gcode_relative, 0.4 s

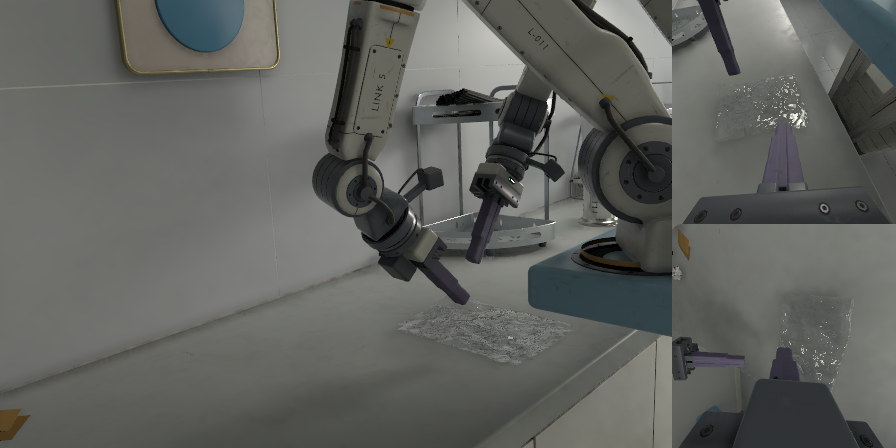R 569 63 116, 2 56 -83, -3 -83 -56, 0. L 507 195 99, -11 -69 -72, -99 16 0, 0. Camera 8 885 379, 71 -67 -20, -70 -71 -7

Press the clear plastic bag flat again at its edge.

T1 G91 G1 X-1.5 Y55.3 Z-63.4 A-2.8 B0.5 C0.1 S0.0
T2 G91 G1 X-21.9 Y-20.6 Z-52.4 A-0.8 B0.0 C-3.1 S0.0
